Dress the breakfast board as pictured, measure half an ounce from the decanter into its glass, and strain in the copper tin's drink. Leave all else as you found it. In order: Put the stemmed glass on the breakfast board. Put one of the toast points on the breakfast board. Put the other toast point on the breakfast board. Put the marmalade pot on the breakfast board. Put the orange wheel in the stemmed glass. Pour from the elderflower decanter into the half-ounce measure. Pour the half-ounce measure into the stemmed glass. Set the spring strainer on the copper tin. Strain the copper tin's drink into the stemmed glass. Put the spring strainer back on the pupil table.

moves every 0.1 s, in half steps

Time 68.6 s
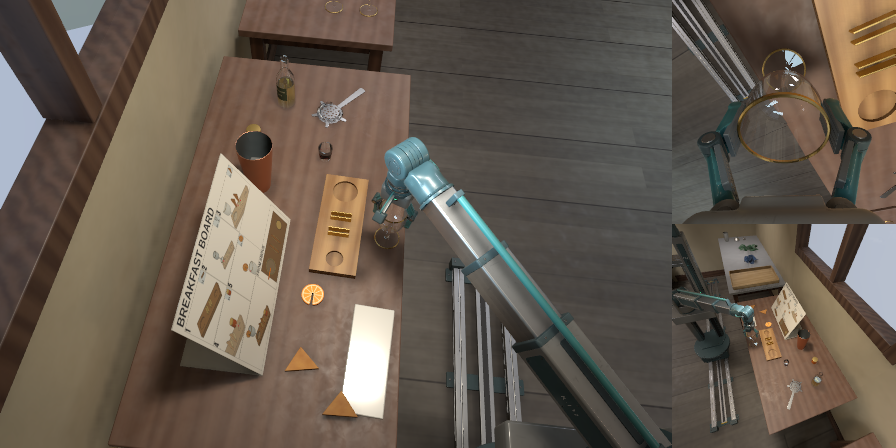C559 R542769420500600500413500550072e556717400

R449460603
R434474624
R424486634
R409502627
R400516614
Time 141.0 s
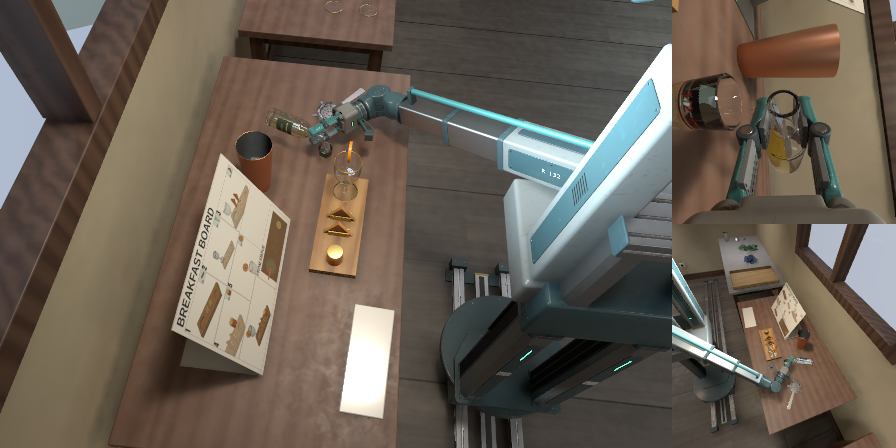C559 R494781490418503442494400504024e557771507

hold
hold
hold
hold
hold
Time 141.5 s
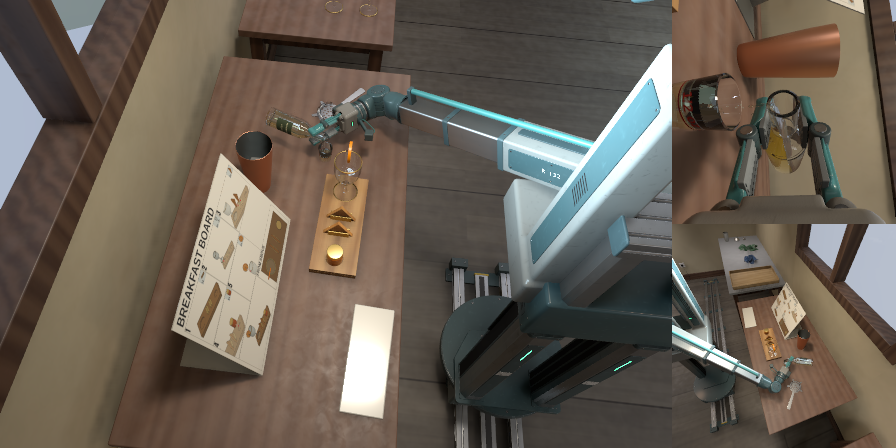C559 R494781490418503442494400504024e557771507

R500500498497500493500
R500502500493500486500
R498500500490500483500
R498498500490500483500
R500496500493500488500
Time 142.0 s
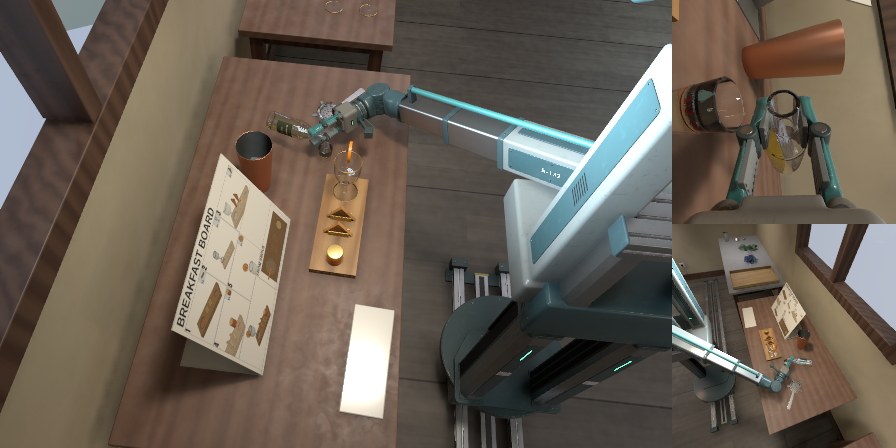C559 R494782490419507442486401508024e556769507

R500496500
hold
hold
hold
hold
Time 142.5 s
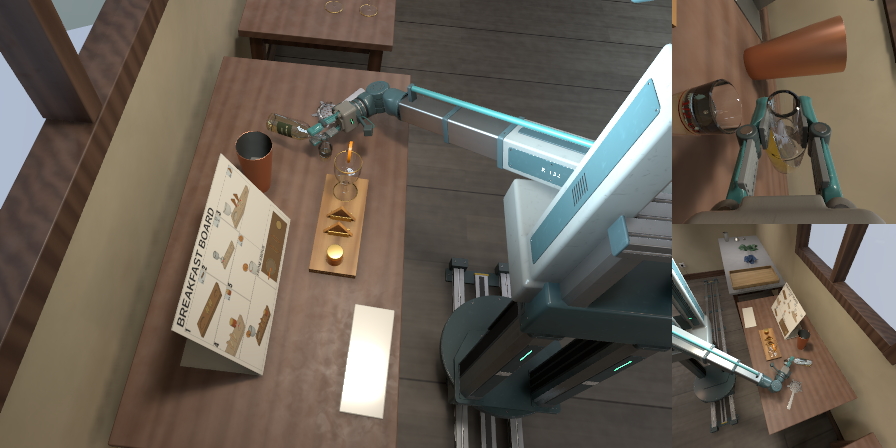C559 R493781490419509442482402511024e556768507

hold
hold
hold
hold
hold
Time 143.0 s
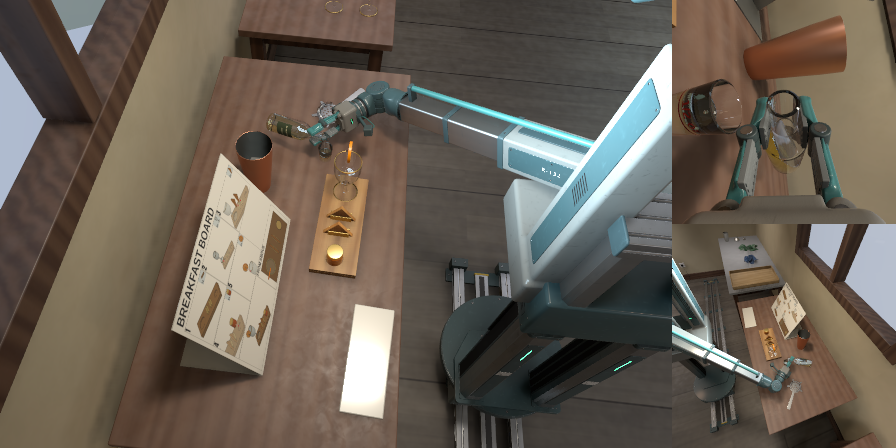C559 R493781490419509442482402511024e556768507

hold
hold
R500486500496500493500
R500474500490500483500
R498454501482500469500
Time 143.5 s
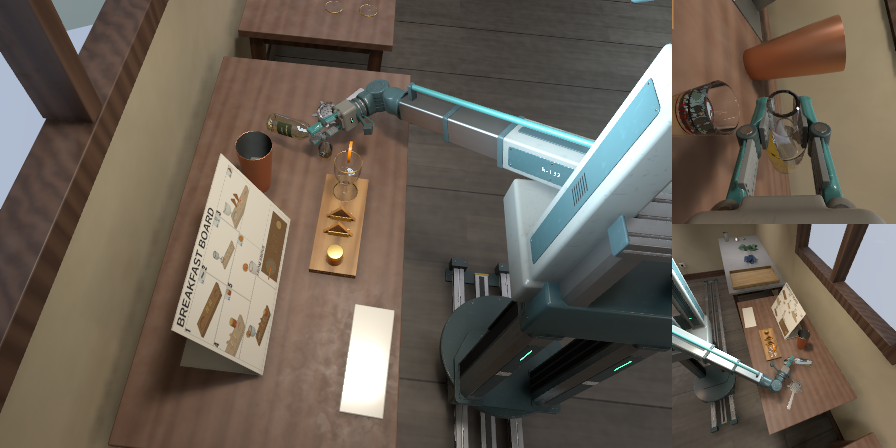C559 R493780490419511442478403513024e556766507

R495440503476500460500
R490432506472500451500
R488432507469500448500
R481436512468502445500
R476440517467502447500
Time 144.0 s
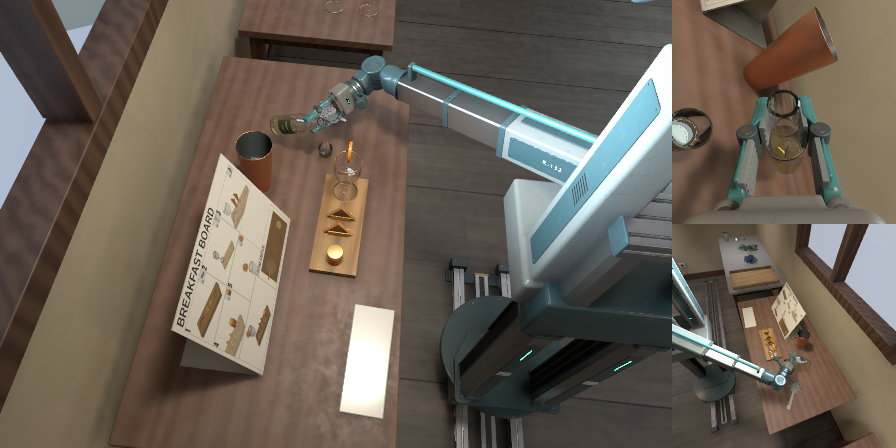C559 R492770491425524439452417527024e552748509

R470448530465504447500
R466456550464510451500
R459466581464518453500
R452472612463528457500
R447480633462534458500
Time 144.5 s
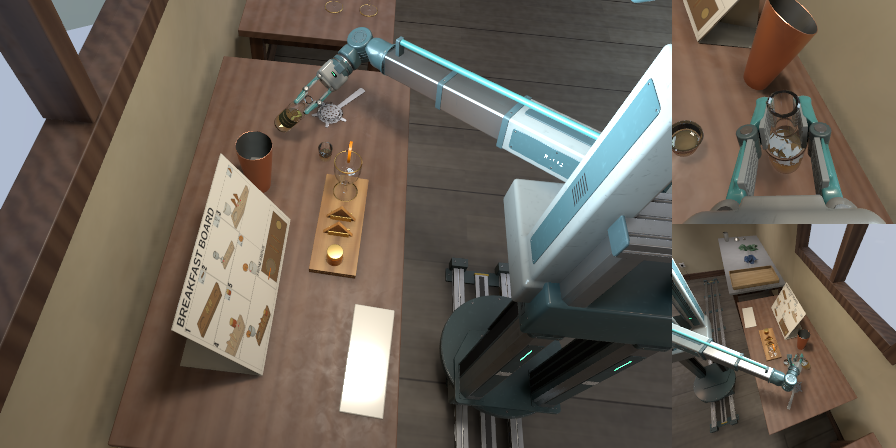C559 R485761502432535436428451550024e541737521

R443482647462538458500
R442484651462538458500
R445486647462538460500
R450496634465534465500
R459508614472530471500
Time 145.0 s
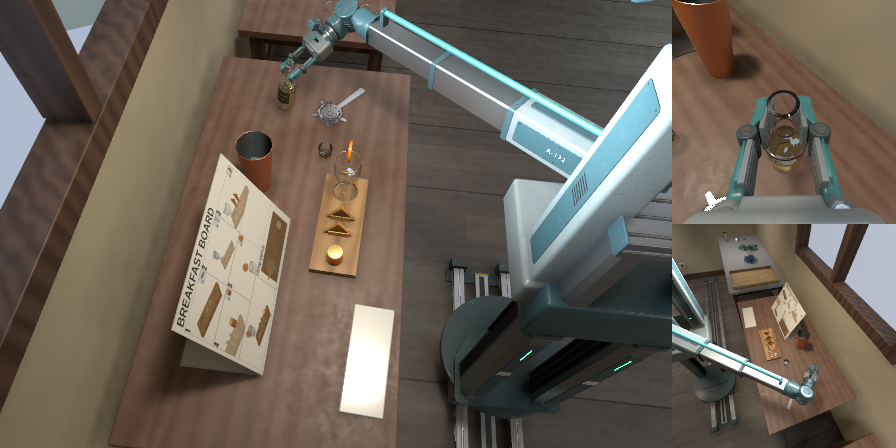C559 R474758530428540444435487575024e532733543

R472526576480520479500
R485538540
R494536515
R499526506
R500514502
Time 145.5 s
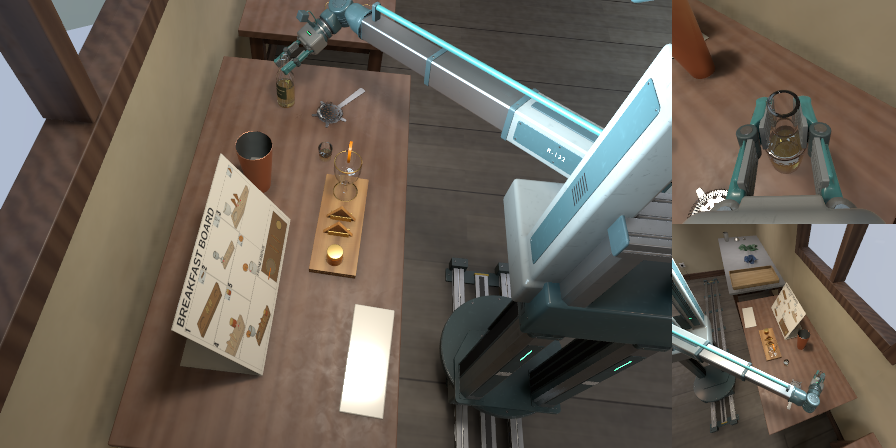C559 R470764539427542447441499581024e529737551

hold
hold
hold
hold
R502500500500500498526
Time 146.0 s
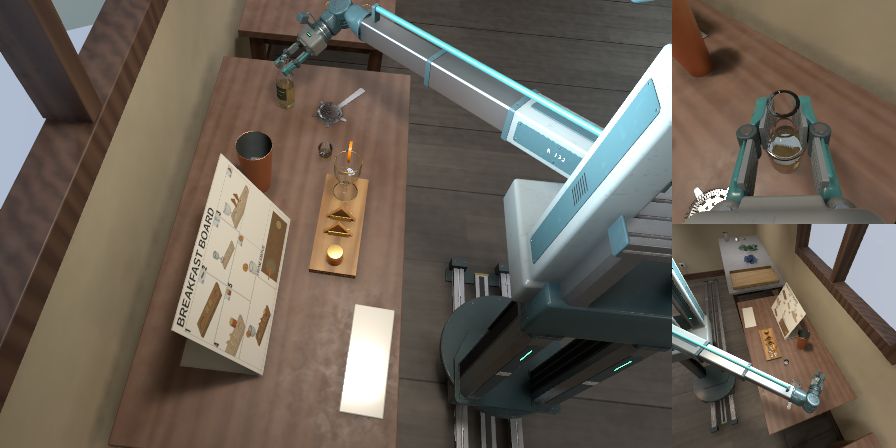C559 R470765539427542447441499581024e529738551

hold
hold
hold
hold
hold
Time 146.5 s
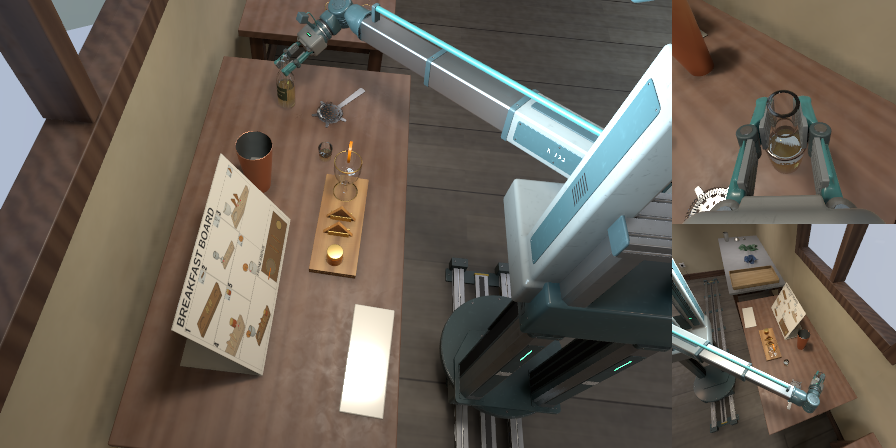C559 R470765539427543447441499581024e529737551

R500500500
hold
hold
hold
hold
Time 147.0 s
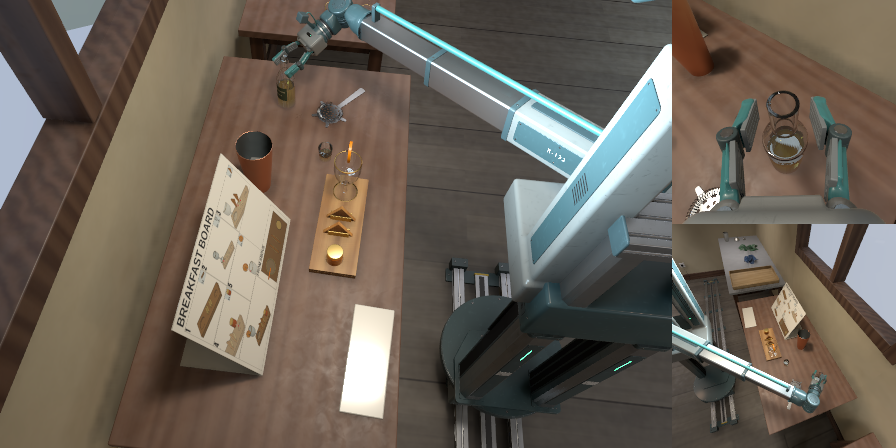C559 R470765539427543447441499581050e528737551

hold
R512498509
R527496518
R547494527504498501500
R563492529510494500518
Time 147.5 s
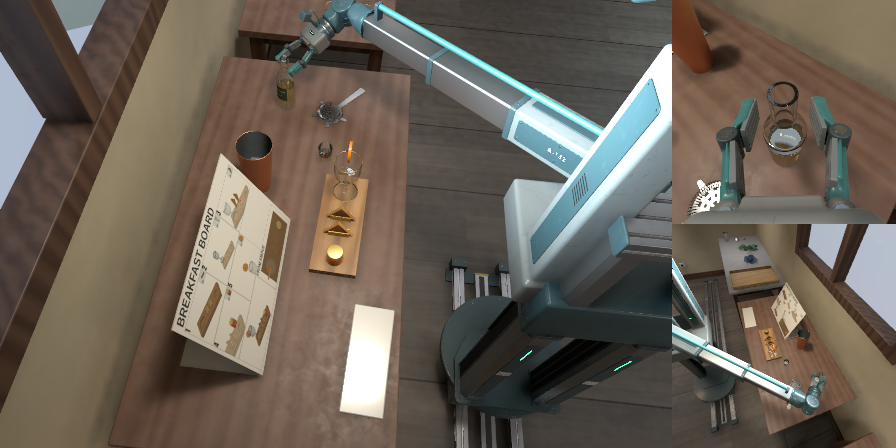C559 R472765541427543447441499581050e531737553

R569496512524484502500
R566500489541474501500
R563506467553462500500
R556510453559456501500
R548514445555448500500
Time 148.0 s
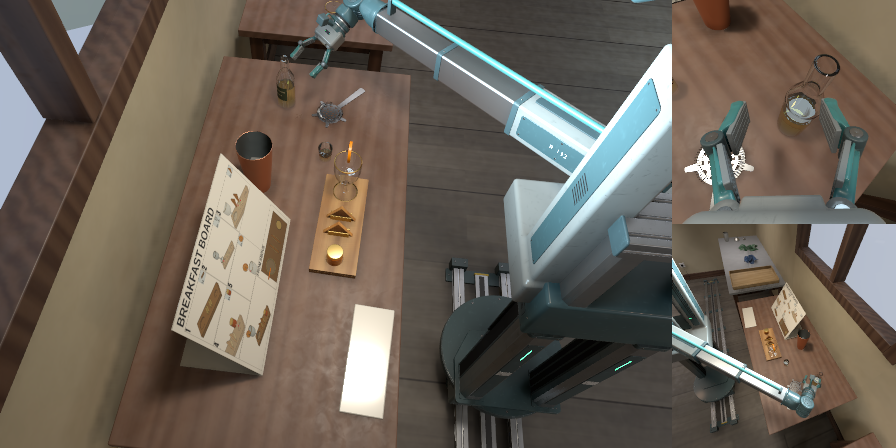C559 R486765540435556448428479567068e538731550

R540516444551442500500
R528518443542434497500
R517518442535428498500
R512520441530424495500
R507520442526422494500
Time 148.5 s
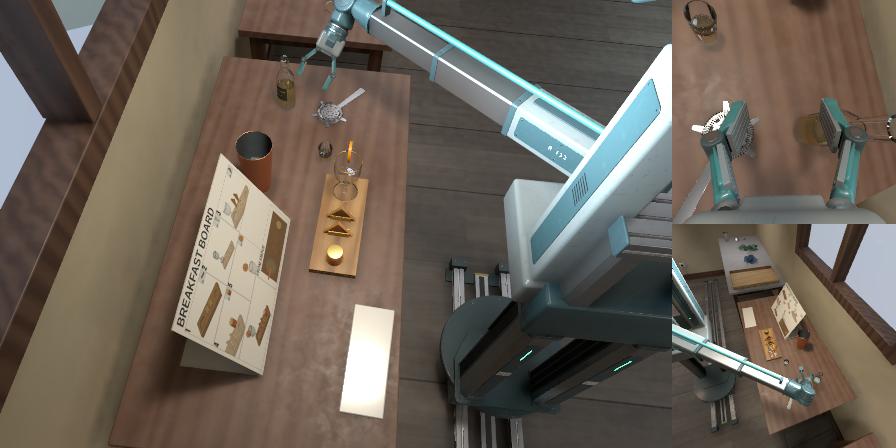C559 R491768530456570444410466528068e532726543

R508520440524422493500
R507520442524422493500
R507520442524422493500
R507520444524422493500
R505520444524422493500
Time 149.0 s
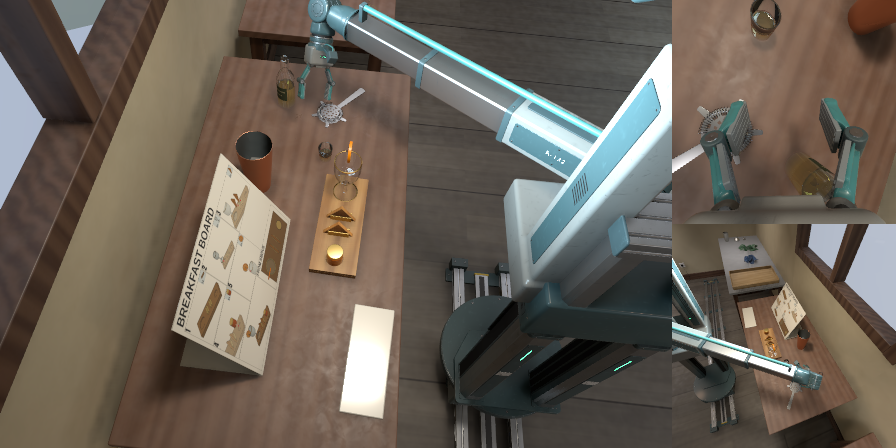C559 R493772518489581443408469474068e516724533

R505520444527422492500
R505520444527422492500
R505520444527422492500
R504520446524420493500
R504520446524420493500
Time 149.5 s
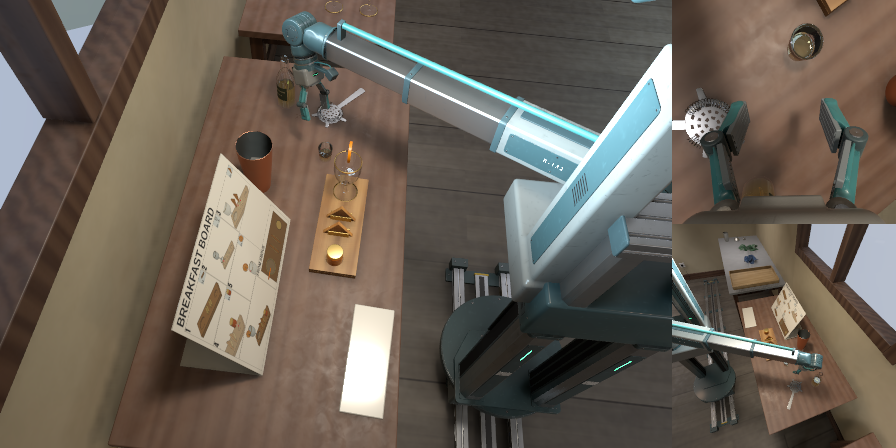C559 R494776508519590460434482427068e502723514

R504520446524422493500
R504520446526422494500
R502518447526422494500
R502518447526422494500
R502518447527422492500
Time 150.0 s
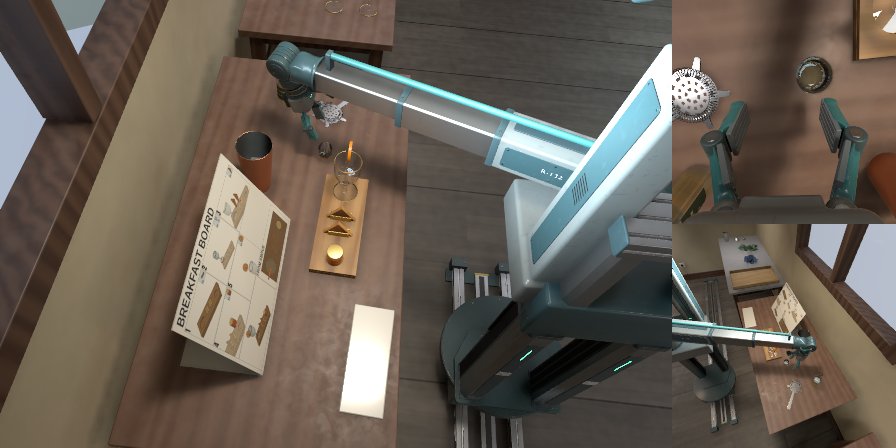C559 R495780496537593494484500401068e496725488

R502518447527422492500
R502518447525422491500
R500518449523422491500
R501520451522424487500
R501520453521426480500
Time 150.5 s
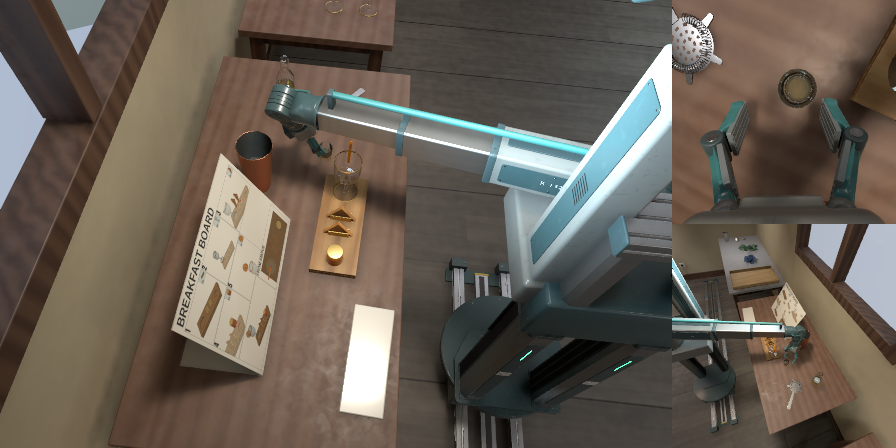C559 R495784486536589528536515408068e498731462

R501522459519428472500
R500522463517432463500
R501524467514434456500
R501524469515438454500
R502522476512450458500
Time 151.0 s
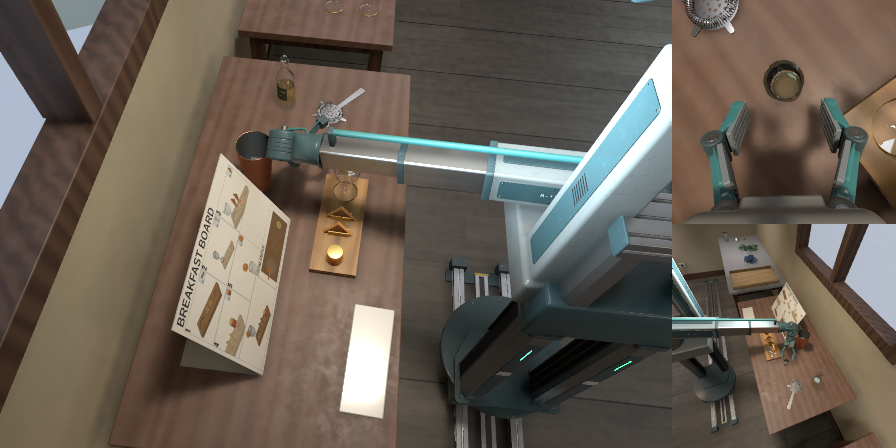C559 R495787480536577552573512432068e498741442

R502516482510462465500
R500510490507476479500
R501506494
hold
hold
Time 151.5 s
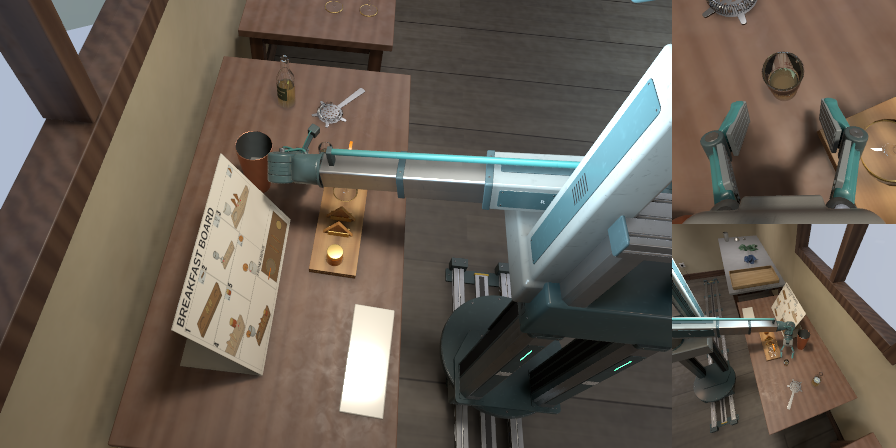C559 R495790477537567564587501450068e499747435

hold
R506510510500500500490
R512518521
R519526533
R522526538
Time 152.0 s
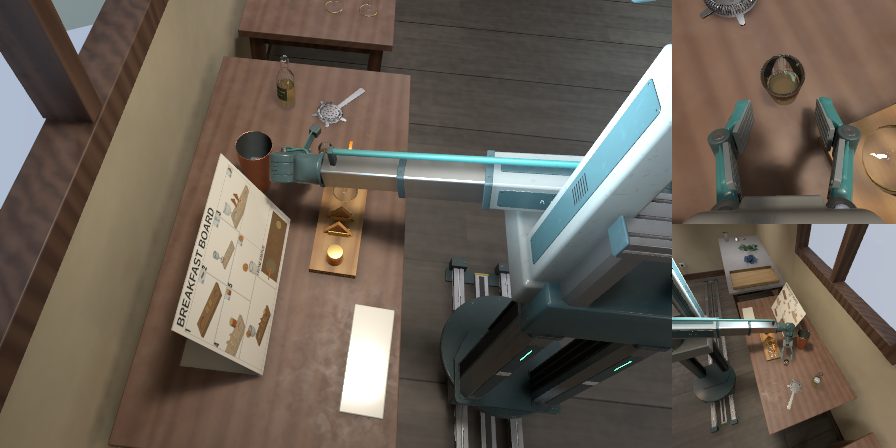C559 R496792479537567565587501450060e500749437

R524524540
R522518538
R518512531
R513508524
R509504514
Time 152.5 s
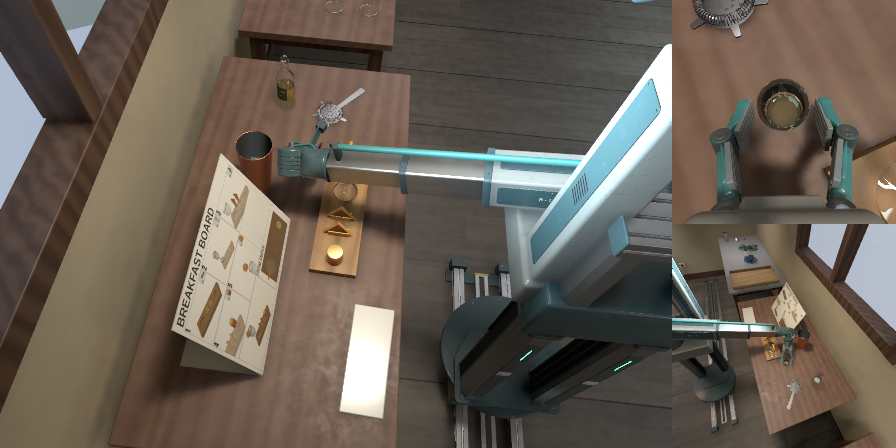C559 R501796486537567564587501450058e503752443

R504502507
hold
R500500500500500500473
R500500500
hold
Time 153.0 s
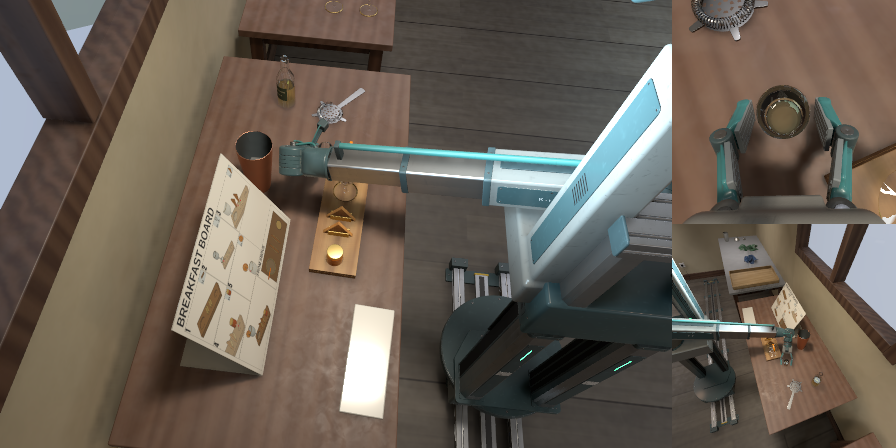C559 R501796487537567565587501450058e504752444

hold
hold
hold
hold
hold
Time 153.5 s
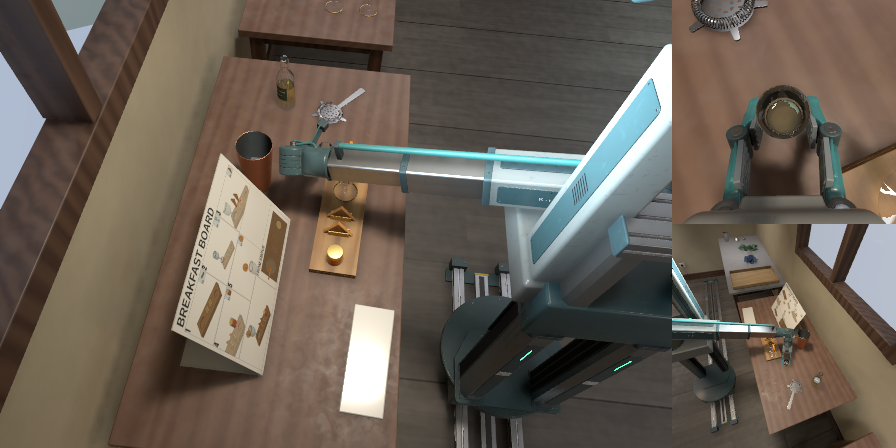C559 R501796487537567565587501450038e504752444

R500486500500500500491
R500470498
R498442489498500500500
R497420477496500501500
R494402455493500503500
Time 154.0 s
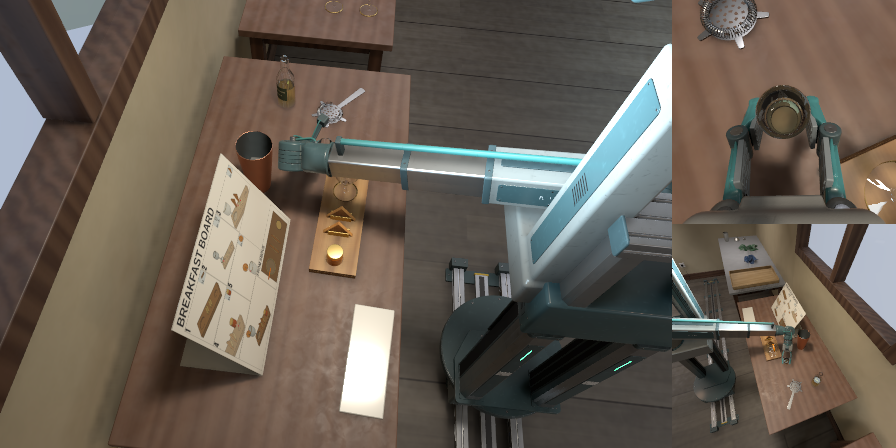C559 R501789486537568564587500450038e504746443

R492390439490500506500
R490386426488500507500
R492382420488500507500
R493386416486500507500
R498392413486500509500
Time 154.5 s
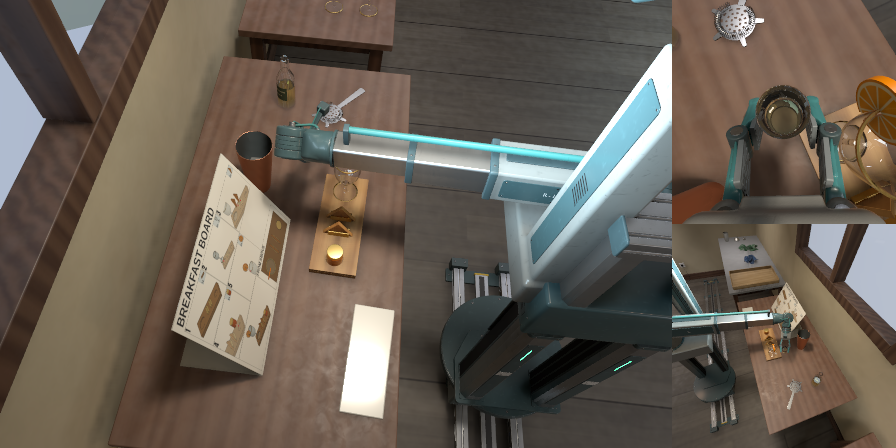C559 R499768472533574559587500450038e505724434

R512410404483500510500
R527430393481500512500
R545452385481500510500
R554468383481500510500
R548482406476502513500
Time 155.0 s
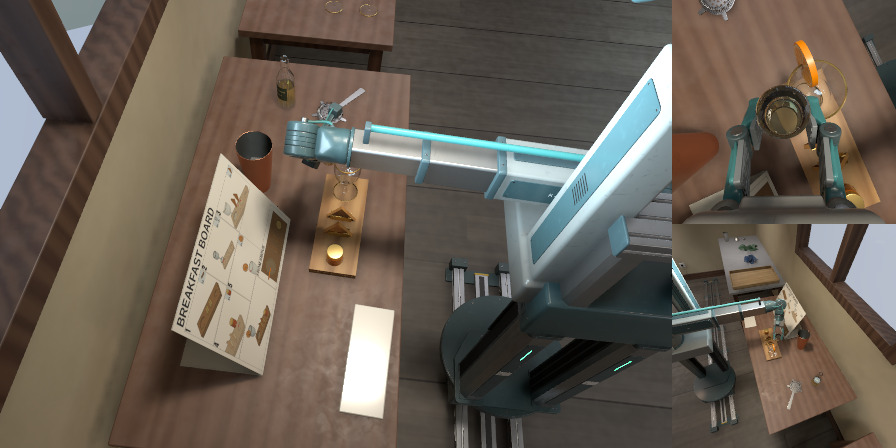C559 R505754452528582550587501451038e514708421

R533492436469502518500
R520498468460502522500
R509500486455500525500
R503502495460500524500
R500502498467500519500
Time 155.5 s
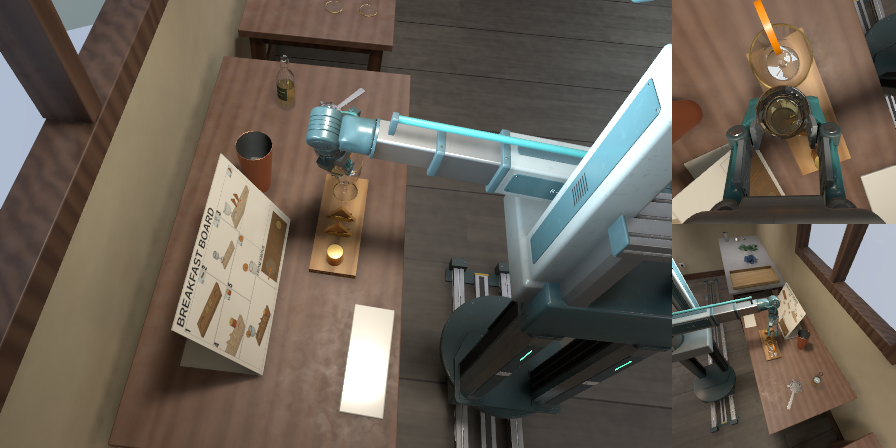C559 R509753444516595528587500450038e525701424

R500500500479500512500
hold
R500498500495500503500
hold
hold
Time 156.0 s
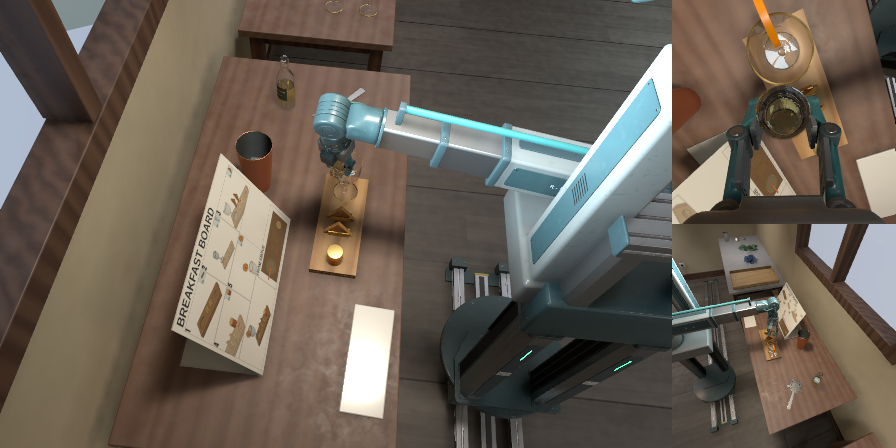C559 R509753444511598519587500450038e527700428

R500500500
hold
R500502500498500501500
R500502502491500504500
R501502502481500510500
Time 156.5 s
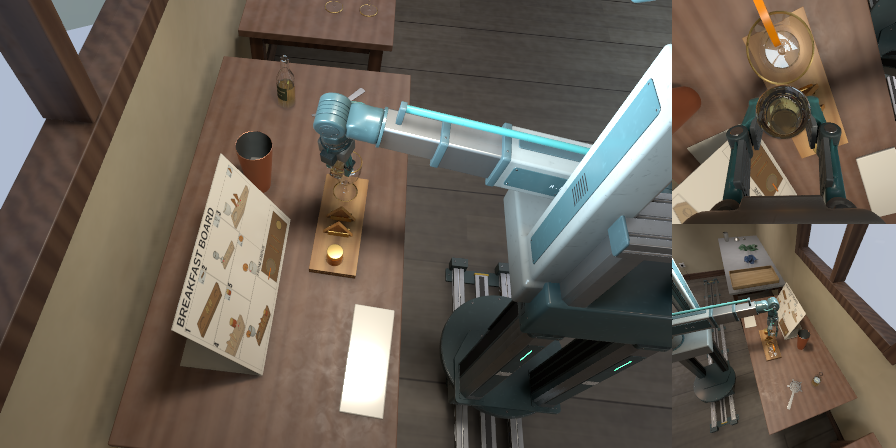C559 R509753444510598518587500450038e528700429

R501502502472500516500
R503504505464500521500
R503504505460498524500
R503504505460500524500
R503502505460500524500
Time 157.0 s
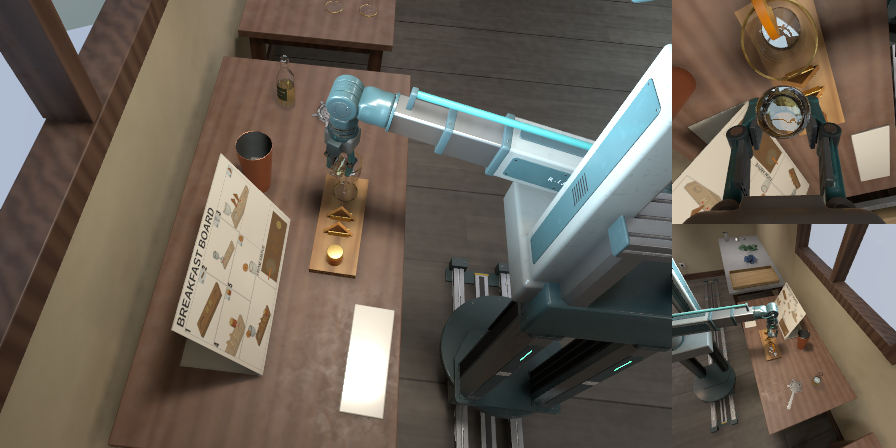C559 R509754445498600496587500450038e534700440

R503502505462500522500
R503502505466500521500
R503502505469500519500
R503502505469500518500
R503502505469500518500
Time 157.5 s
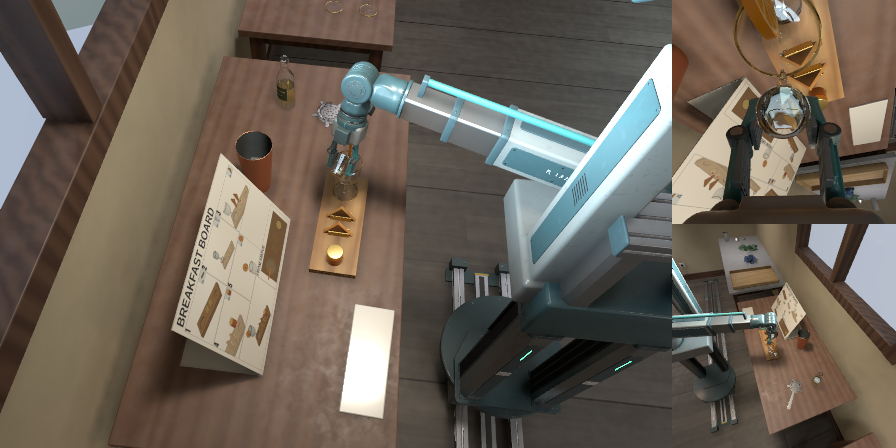C559 R510755445486596475587500450038e542703451

R503502505469500518500
R503502507471500518500
R503502507471500518500
R503500507469500518500
R503500507469500518500
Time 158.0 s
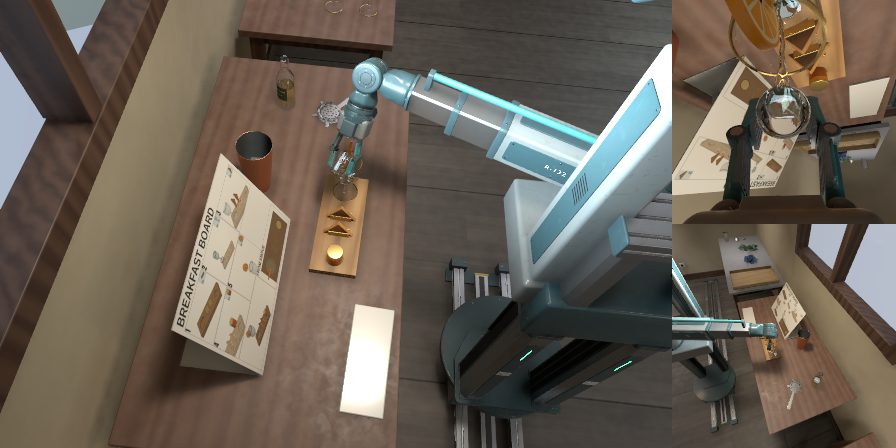C559 R511755446475587457587500450037e547707461

R504500507467500519500
R504500507464500521500
R504498507462500522500
R504498507460500524500
R504498507460500524500
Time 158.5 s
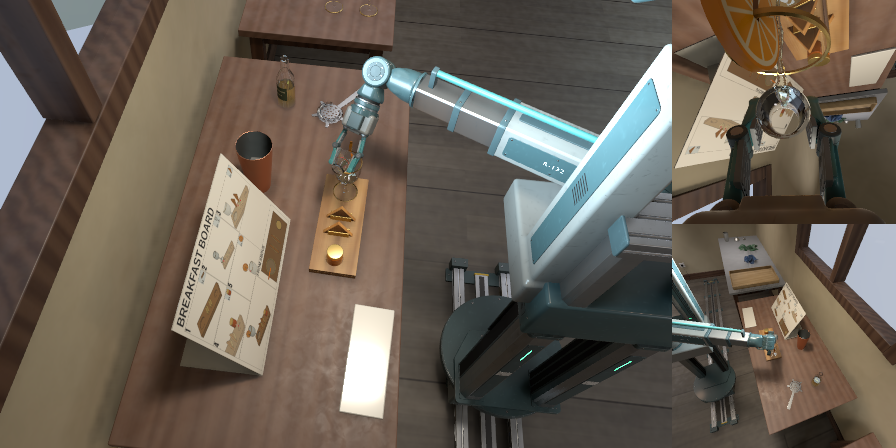C559 R511755447465571439587500450037e553716470

R506496510458500523500
R506496510462500522500
R504496509469500519500
R503496507478500513500
hold
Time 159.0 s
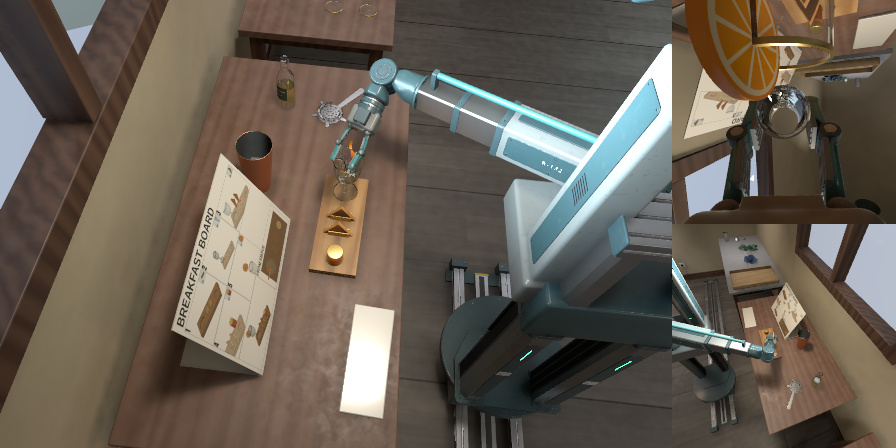C559 R512755449456546423587500450037e557726478

hold
R500500500498500501500
hold
R500500500
hold
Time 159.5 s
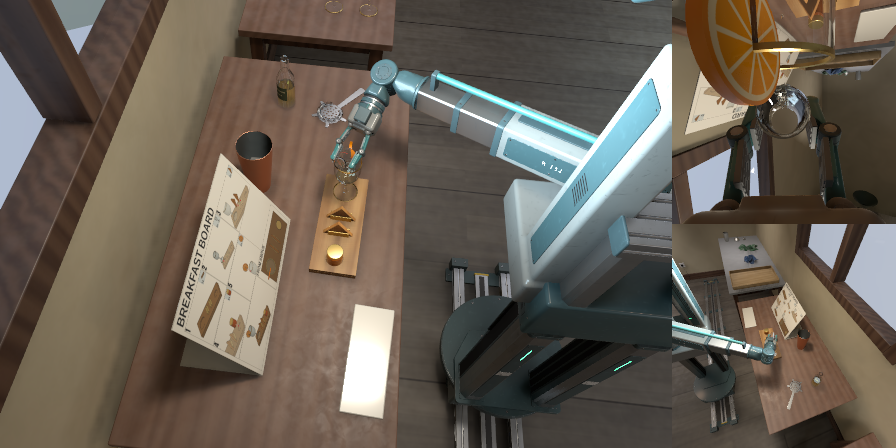C559 R512755449455544422587500450037e558727479

hold
R499500498510500494500
R497502495519500488500
R496504491536500479500
R494506488548500472500
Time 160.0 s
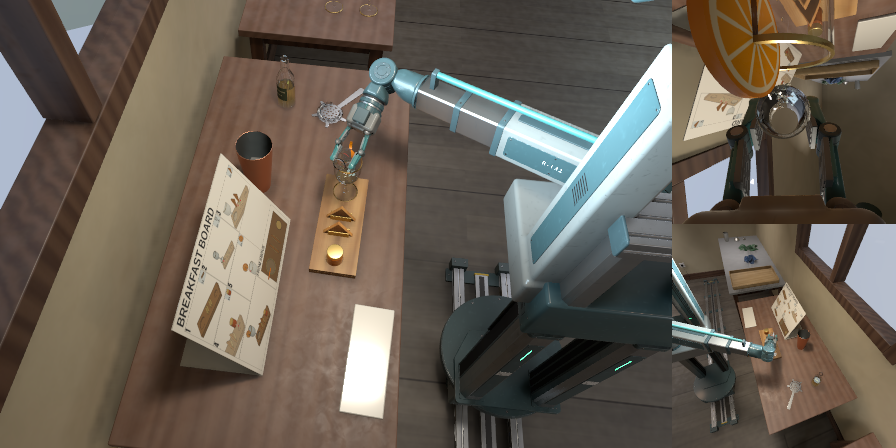C559 R512755449458552426587500451037e556723477

R494504488557500468500
R493502488560500465500
R493498488561500465500
R494498490561500465500
R494496490563500465500
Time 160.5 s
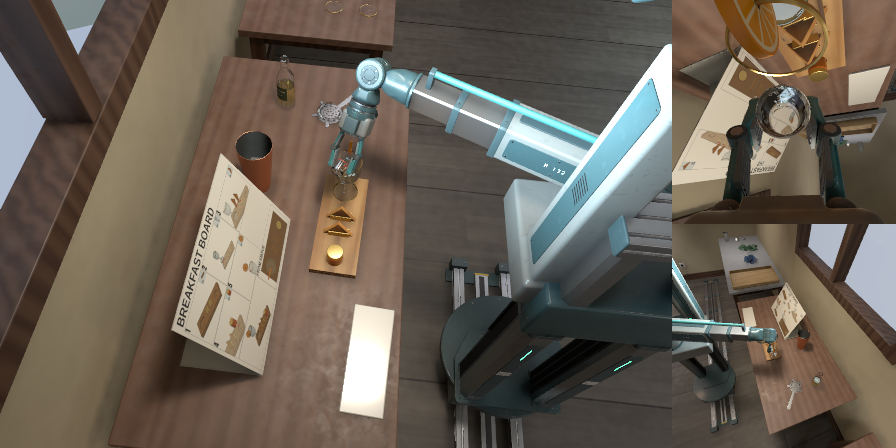C559 R511755447472581449587499451037e548709462

R494494490563500465500
R494492490563500465500
R494492492564500463500
R496492493564500463500
R495492495564500463500
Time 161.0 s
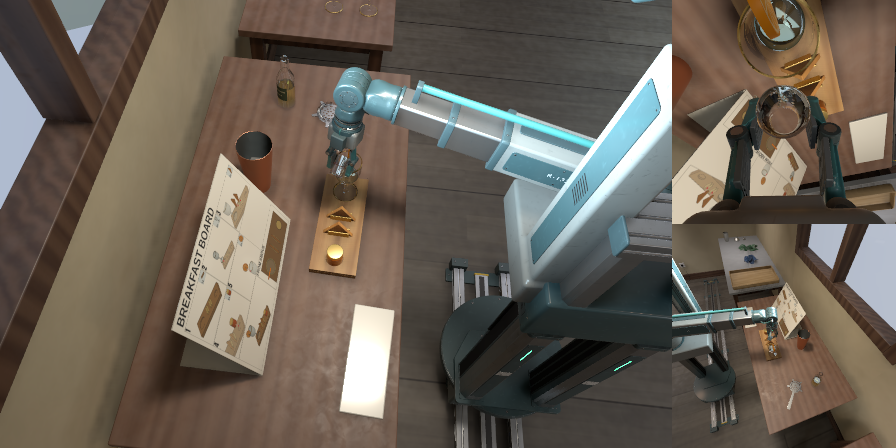C559 R510754445496600491587500451037e536700442

R495492495561500465500
R494496501561500465500
R478502515557500468500
R461512536552500469500
R438526562545500473500
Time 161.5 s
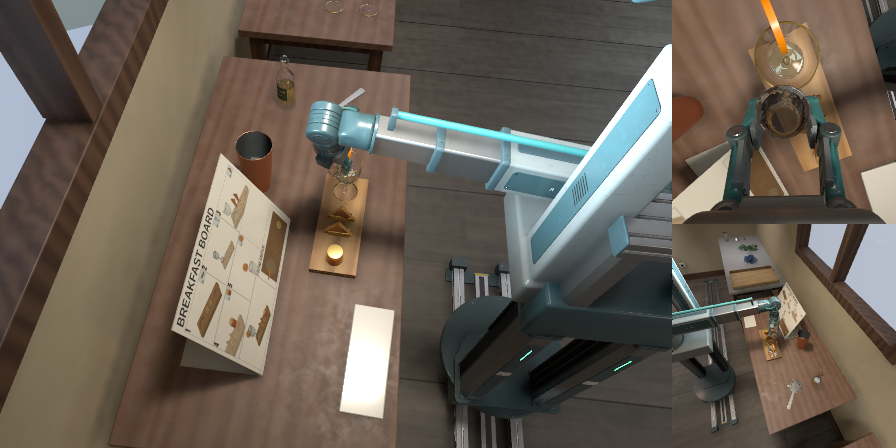C559 R507754446517594530587500451037e522703425

R429542584540500476500
R438560599537500480500
R457576607535500481500
R483590609533500483500
R501598609530500484500
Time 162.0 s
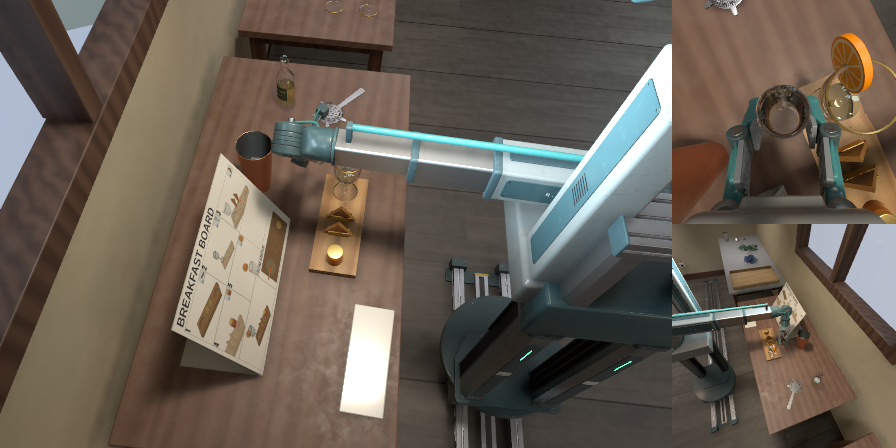C559 R497766464530580552587500450037e504719430

R516606608526500485500
R525608606521500488500
R525606594517498490500
R523600577512498493500
R515586549
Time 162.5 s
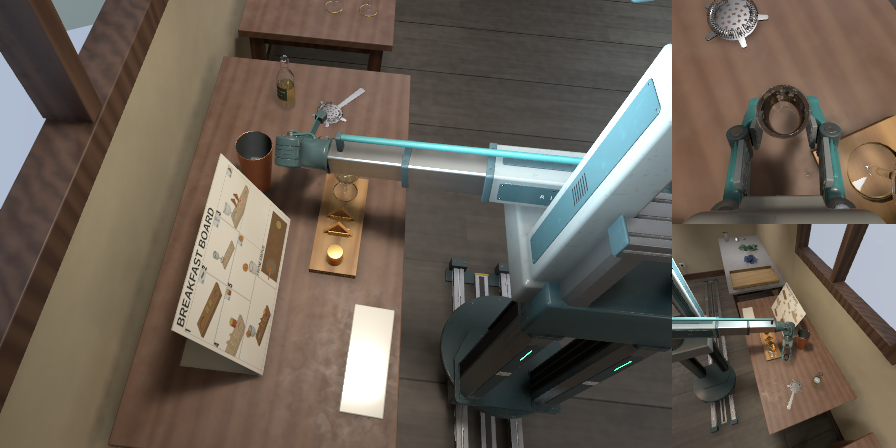C559 R500786483537569563587499450037e503742442

R508570527504500499500
R504550509
R501532502
hold
hold
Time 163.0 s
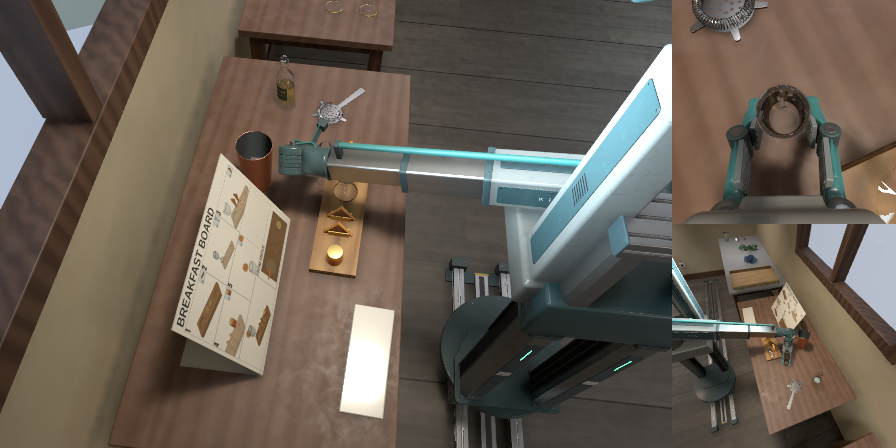C559 R501796487537567564587500450037e504752444

hold
hold
R500500500500500500521
hold
hold
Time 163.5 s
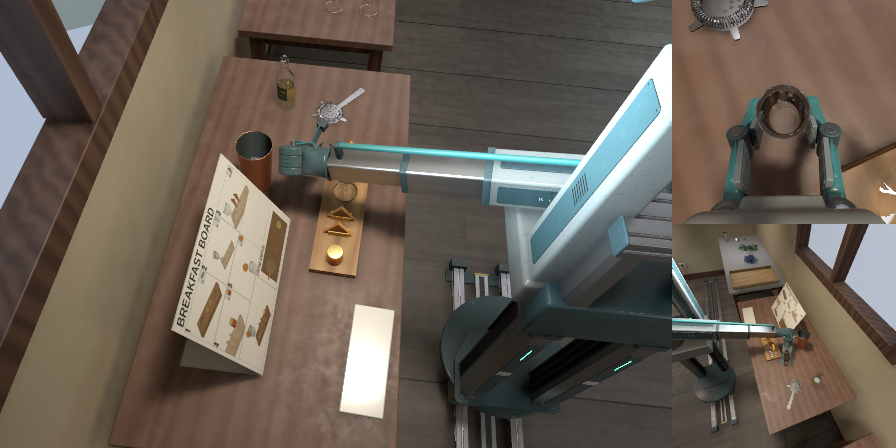C559 R501796487537567564587500450038e504752444

hold
hold
hold
hold
hold
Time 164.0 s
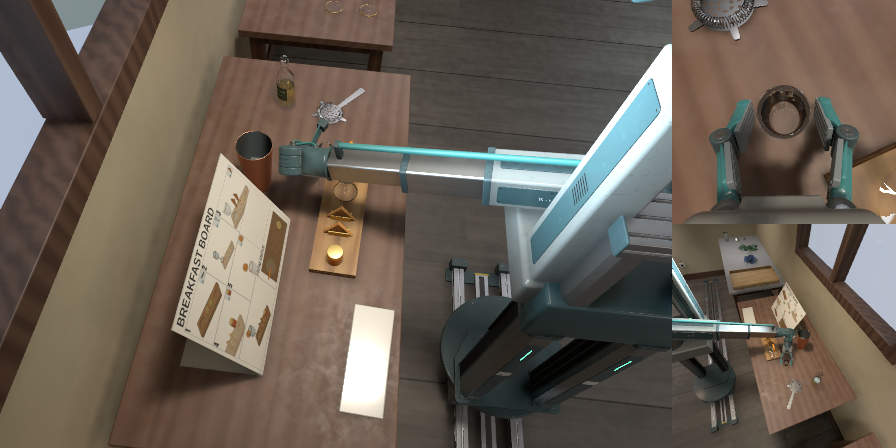C559 R501796487537567564587500450059e504752444

R493492488
R485482476
R474462461499504504500
R470442454497510512500
R467418464494522527500
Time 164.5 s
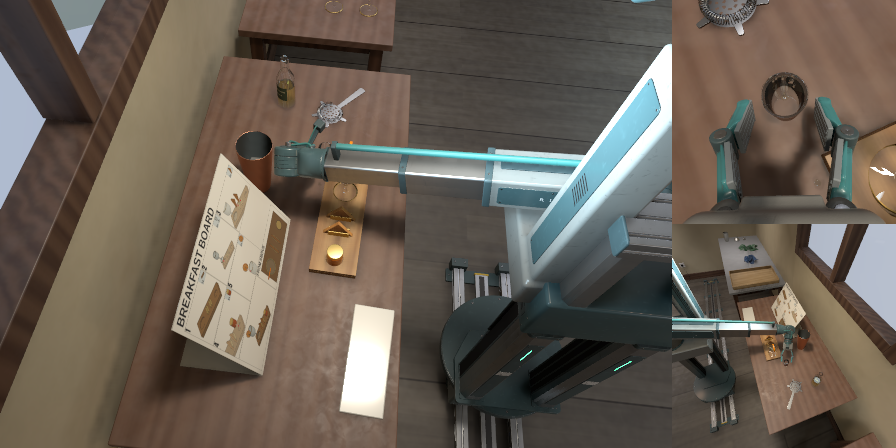C559 R499793483537568564586501450059e501747440

R472402479491536541500
R482406500488550544500
R492424517486560542500
R504456534485568531500
R514484544483574521500
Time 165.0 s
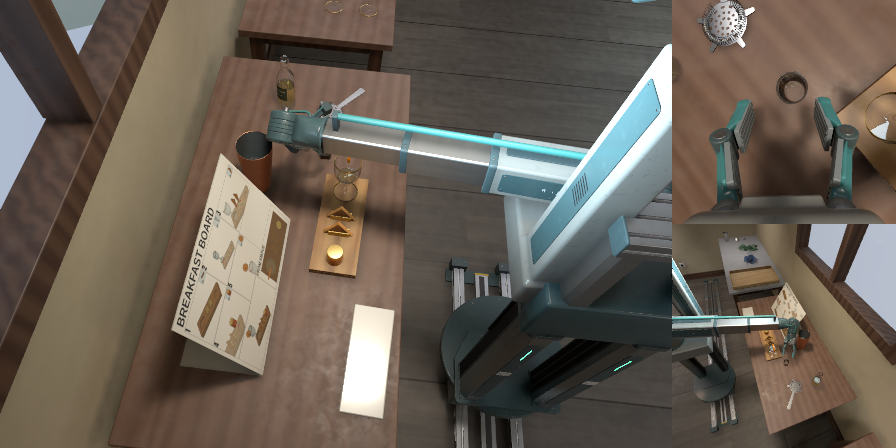C559 R495776482534581547563517424059e499727448

R522504554480578514500
R526512557479580510500
R525514559479580510500
R525516559479580510500
R525516559479580510500
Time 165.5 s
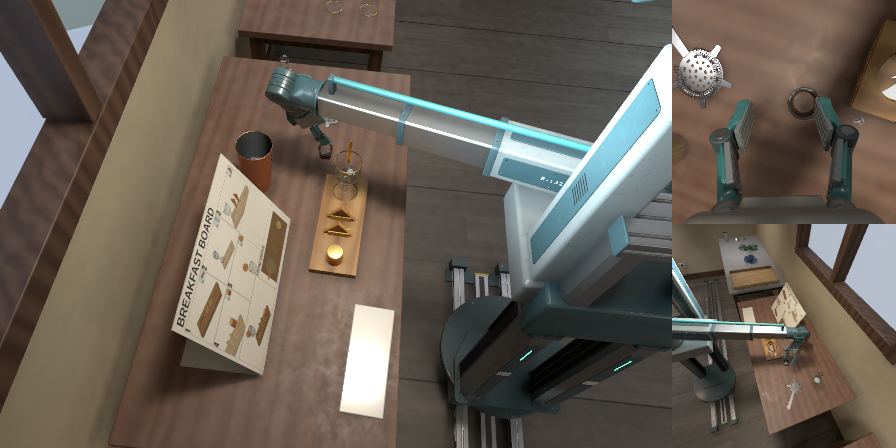C559 R499777492543589514515508401059e497725474

R525516559480580508500
R525516559478580507500
R525516561477580509500
R525516561477580509500
R523514561479580510500
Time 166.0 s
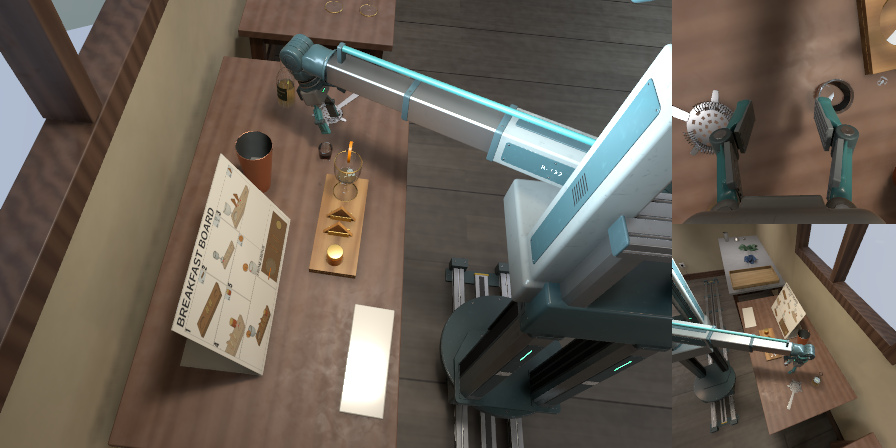C559 R504781504536591479462494408059e504727502

R523514561479580510500
R521516560479580510500
R523516561477580509500
R522516563477582509500
R522516563477582509500
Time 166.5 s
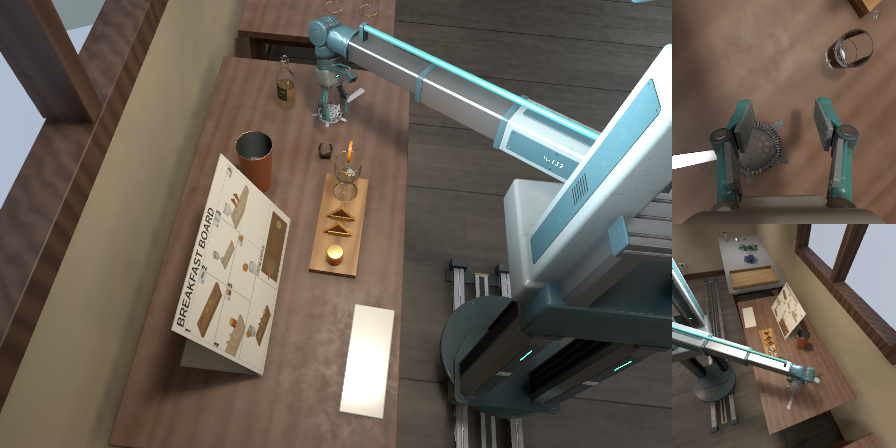C559 R508784515512587453422479441059e520731526

R520514562477580509500
R520512562477578509500
R519510560474578506500
R519510558470576503500
R520508556465572502500
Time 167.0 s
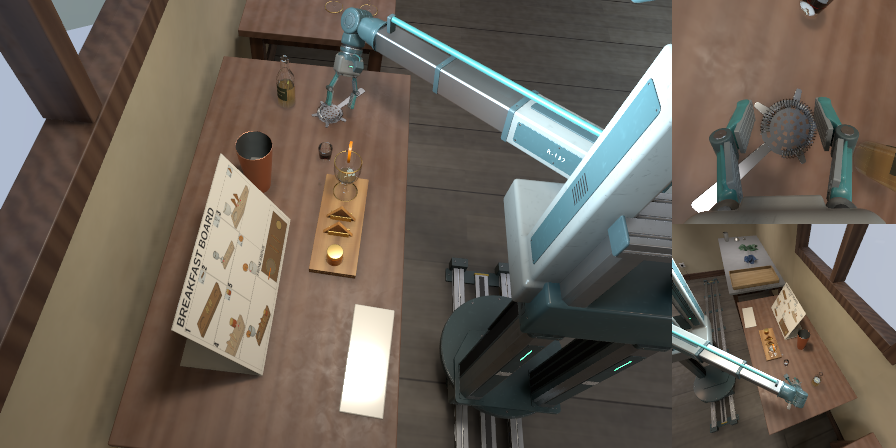C559 R512786527480578441405470493059e540738542

R518504554461570499500
R517500549455566498500
R516498547450562495500
R515496542444560493500
R515494542442558495500
